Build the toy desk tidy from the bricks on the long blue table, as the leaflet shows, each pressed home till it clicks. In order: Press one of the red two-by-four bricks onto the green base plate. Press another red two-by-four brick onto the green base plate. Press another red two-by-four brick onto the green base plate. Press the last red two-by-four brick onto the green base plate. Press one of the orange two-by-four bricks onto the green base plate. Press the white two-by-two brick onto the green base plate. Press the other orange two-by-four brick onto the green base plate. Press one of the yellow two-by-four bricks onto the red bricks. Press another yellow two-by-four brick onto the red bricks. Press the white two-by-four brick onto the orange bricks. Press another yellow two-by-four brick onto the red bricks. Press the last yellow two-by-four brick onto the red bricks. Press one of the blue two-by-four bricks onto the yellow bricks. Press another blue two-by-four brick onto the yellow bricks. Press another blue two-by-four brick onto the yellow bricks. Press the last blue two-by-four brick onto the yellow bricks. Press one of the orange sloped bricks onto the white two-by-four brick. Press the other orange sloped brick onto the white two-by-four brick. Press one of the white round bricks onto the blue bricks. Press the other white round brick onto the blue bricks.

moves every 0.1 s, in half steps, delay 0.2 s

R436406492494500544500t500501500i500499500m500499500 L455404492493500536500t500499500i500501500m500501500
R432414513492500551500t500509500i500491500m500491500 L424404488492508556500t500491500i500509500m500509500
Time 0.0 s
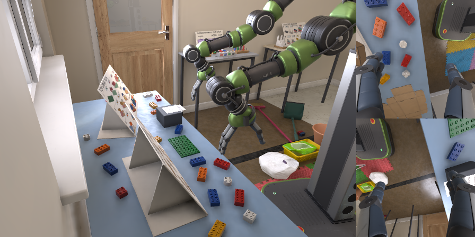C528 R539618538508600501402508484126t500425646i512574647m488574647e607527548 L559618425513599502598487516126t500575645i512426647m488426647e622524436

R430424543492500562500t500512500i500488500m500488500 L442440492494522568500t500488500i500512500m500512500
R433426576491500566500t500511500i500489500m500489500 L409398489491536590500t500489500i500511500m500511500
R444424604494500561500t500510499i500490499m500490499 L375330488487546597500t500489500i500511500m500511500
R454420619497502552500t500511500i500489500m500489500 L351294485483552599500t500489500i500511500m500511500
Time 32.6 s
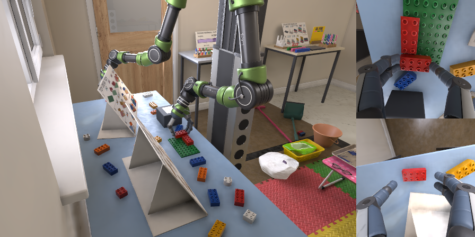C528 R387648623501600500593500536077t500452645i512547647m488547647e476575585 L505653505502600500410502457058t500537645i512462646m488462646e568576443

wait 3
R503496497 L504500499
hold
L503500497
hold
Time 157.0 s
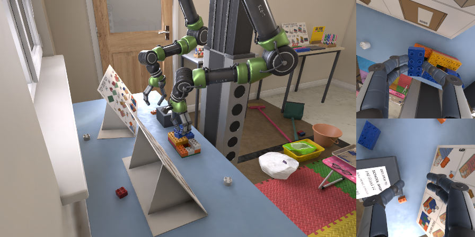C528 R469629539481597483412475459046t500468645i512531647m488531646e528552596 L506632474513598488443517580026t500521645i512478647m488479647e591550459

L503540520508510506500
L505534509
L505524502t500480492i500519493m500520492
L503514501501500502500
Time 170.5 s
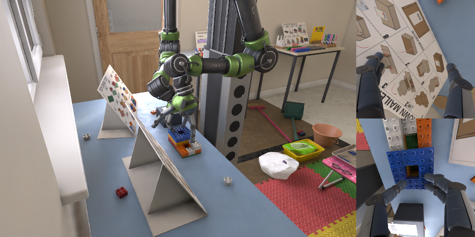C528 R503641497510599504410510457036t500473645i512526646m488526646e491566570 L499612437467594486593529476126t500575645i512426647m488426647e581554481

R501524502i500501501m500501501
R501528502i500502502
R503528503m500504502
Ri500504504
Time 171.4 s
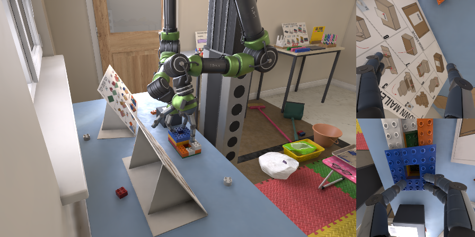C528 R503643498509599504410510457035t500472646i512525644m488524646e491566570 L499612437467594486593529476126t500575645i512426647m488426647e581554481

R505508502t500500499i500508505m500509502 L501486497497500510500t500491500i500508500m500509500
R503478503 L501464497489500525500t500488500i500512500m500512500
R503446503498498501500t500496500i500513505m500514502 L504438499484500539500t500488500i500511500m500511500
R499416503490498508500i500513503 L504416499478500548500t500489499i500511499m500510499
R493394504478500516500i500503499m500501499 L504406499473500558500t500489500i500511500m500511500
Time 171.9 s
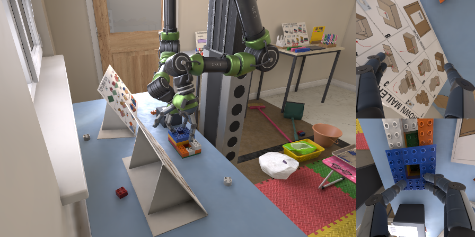C528 R503642498510599504410510457038t500472645i512526647m488528647e491566571 L499610437463592485591533475117t500568646i512434647m488434647e583553483

R485384511467502522500i500497497m500496499 L503406497466500573500t500488500i500511500m500511500
R474376515460502526500i500494497m500495499 L502420495465498576500t500488500i500512500m500512500
R460372518459502529500 L499448492473498556500t500488496i500512496m500511497
R444372517462504530500 L495488487489498517500t500488492i500512492m500511493
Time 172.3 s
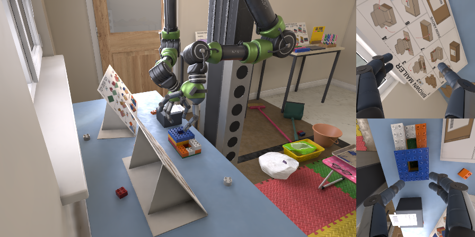C528 R502627498502600494410500456049t500468646i512535649m488534647e492565579 L499595436437573473577555469091t500554646i512447647m488447647e600539489

R430382518464506531500 L492536484510498467500t500487485i500513486m500512487
R418392520467506533500 L489570485528500433500t500492492i500505495m500507494
R403406525468506536500 L488588489532500428500t500494499i500503499m500505499
R391418527471506538500 L489594493531500435500t500498496i500502495m500503495
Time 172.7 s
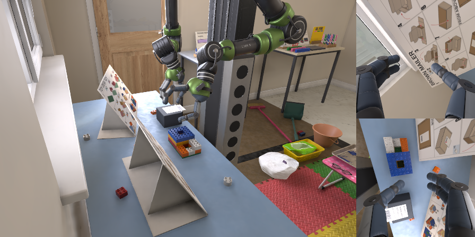C528 R494605500486595471411475461046t500468646i512531647m488532647e493561594 L499590434426558465567564464059t500539638i512463639m488462640e605531494

R379436531479508539500 L492586494527500442500t500498495m500503493
R371454531490508539500 L494568496523500450500i500503494
R363474532500508538500 L497540497516500467500t500499499i500501500m500500499
R359488533503506535500 Lt500492497i500506498m500505499
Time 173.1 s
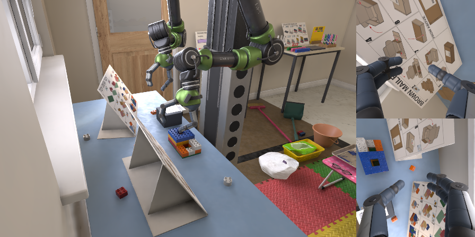C528 R476591504467584457417452470046t500468646i512531647m488532647e501556604 L497606433454586478588540473048t500533632i512468633m488468633e585550486

R357496534504506530500 Lt500499500i500500499m500501500
R357500534503504528500 Lt500501500
R357502534503504527500
R361502533501502523500
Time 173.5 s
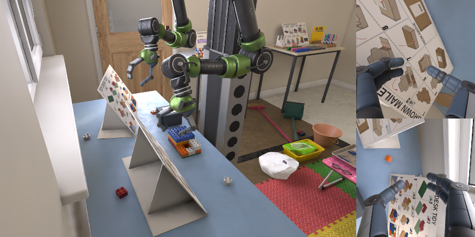C528 R452587510450576458427437473046t500468646i512531647m488532647e513557598 L497611432467593484593528475040t500528629i512472630m488471631e577556483

R377502529505502513500
R402500523506502504500
R439500514
R471500508504502499500
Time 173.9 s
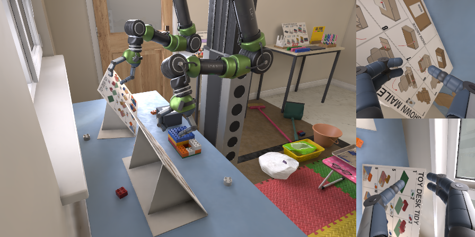C528 R429587515440569459435428473046t500468646i512531647m488532647e516560584 L497611432467593484593528475045t500532630i512469630m488469631e577556483

R492500503
hold
hold
hold
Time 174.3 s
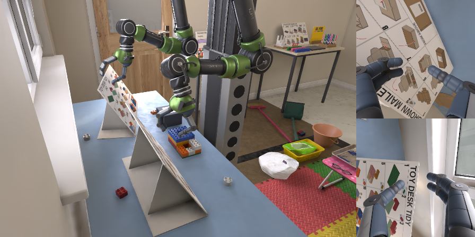C528 R421587517441570461435429472046t500468646i512531647m488532647e512563578 L497611432467593484593528475046t500532630i512469630m488469631e577556483

R500494500 L500494500
R500480500e500482500 L500480500e497482499
R500462500e500464500 L500464500e497464499
R500450500e503448501 L500452500e498450501
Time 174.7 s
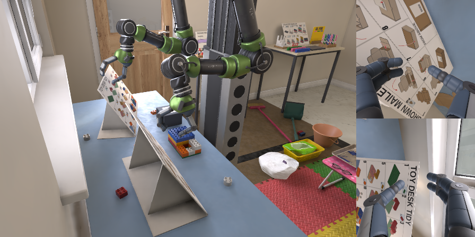C528 R422587517440570461435430472046t500468646i512531647m488532647e512563578 L497611432467593484593528475046t500532630i512469630m488469631e577556483

R501454502e503448501 L503454501e500450500
R503466501e503462501 L503466501e500464500
hold
L500494500
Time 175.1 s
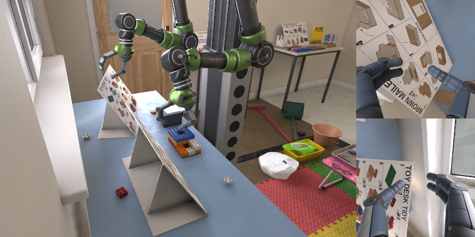C528 R422580517440570461435429472046t500468646i512531647m488532647e512556578 L497604432467593484593528475046t500532630i512469630m488469631e577549483

R500500500
hold
hold
hold
hold
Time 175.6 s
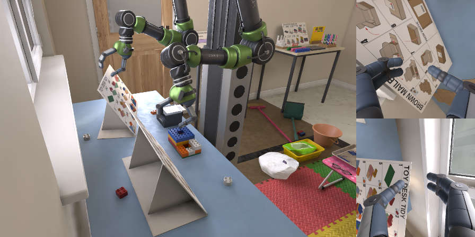C528 R422578517440570461435430472046t500468646i512531647m488532647e512553578 L497602432467593484593528475046t500532630i512469630m488469631e577547483

B499494500
B497484500
B494471500
R498500511 B492460500
B490450501
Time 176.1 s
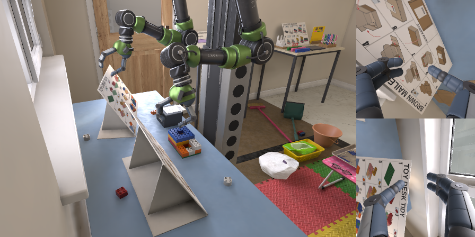C528 R421578519440571462435430471046t500468646i512531647m488532647e511553580 L497602435467593485593529475046t500532630i512469630m488469631e576547485

B489443501
B487438500
B487435500
B487436501
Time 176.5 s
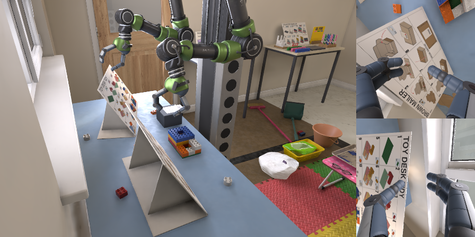C528 R415578542440570461435430472046t500468646i512531647m488532647e507553599 L491602457467593484593528475046t500532630i512469630m488469631e572547504

B488439501
B488444500
B490450500
B492459500
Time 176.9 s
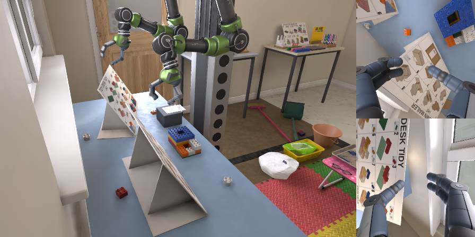C528 R409578567441570461435429472046t500468646i512531647m488532647e500553625 L485602483467593484593528475046t500532630i512469630m488469631e565547530

B494470500
B496483500
hold
hold
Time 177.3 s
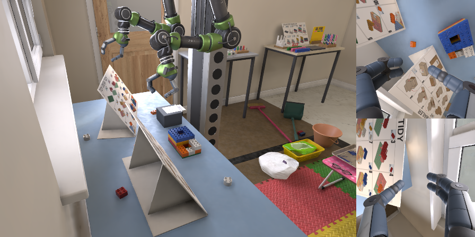C528 R405578583441570461435429472046t500468646i512531647m488532647e495553642 L481602499467593484593528475046t500532630i512469630m488469631e561547548

hold
hold
hold
hold
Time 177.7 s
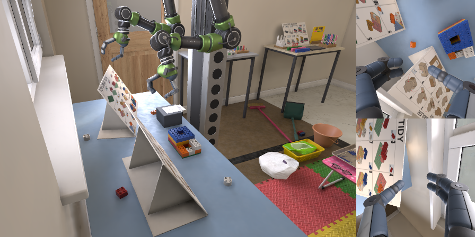C528 R405578582440570461435429471046t500468646i512531647m488532647e495553644 L481602498467593484593529476046t500532630i512469630m488469631e560547549

hold
hold
hold
hold
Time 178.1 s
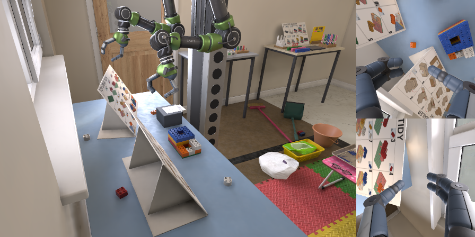C528 R405578583441570461435429472046t500468646i512531647m488532647e495553644 L481602499467593484593528475046t500532630i512469630m488469631e560547549

hold
hold
L487526494502500495500
L472554486505500490500
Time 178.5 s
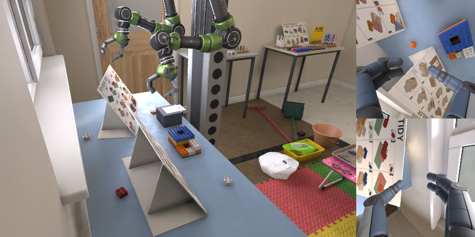C528 R405578582440570461435430472046t500468646i512531647m488532647e495553644 L481602498467593484593528475046t500532630i512469630m488469631e560547549

L456586477507500485500
L446604472508500480500
L443614469510500480500
L441616469511500477500
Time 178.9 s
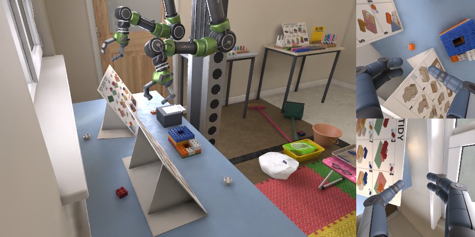C528 R405578583440570461435429472046t500468646i512531647m488532647e495553644 L476611496473595487594524476046t500532630i512469630m488469631e554550546

L442616471512500479500
L442614471509500478500
L443614471510500480500
L444612473510500480500
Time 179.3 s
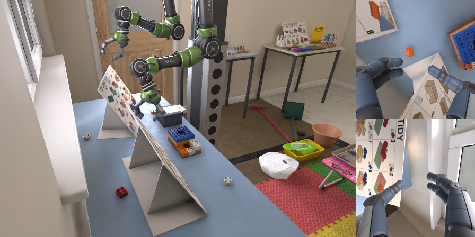C528 R405578583441570461435430472046t500468646i512531647m488532647e495553644 L466632491485599493597513477046t500532630i512469630m488469631e536556537

L452598476509500482500
L462576481507500485500
L479546488
hold
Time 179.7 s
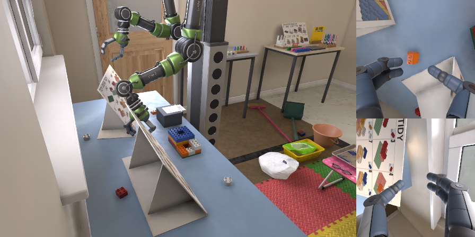C528 R405578582441571461435430472046t500468646i512531647m488532647e495553644 L457650486497600499597503478046t500532630i512469630m488469631e514557526

hold
hold
hold
hold
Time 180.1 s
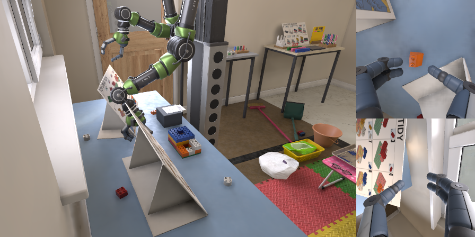C528 R405578583441570461435430472046t500468646i512531647m488532647e495553644 L455654485500600500597500478046t500532630i512469630m488469631e505555522

L503522501500502500500t500498499i500501500m500501499
L503544503t500496499i500502500m500503499
L503552503t500499499i500501500m500501499
L503542501t500496499i500503500m500503500
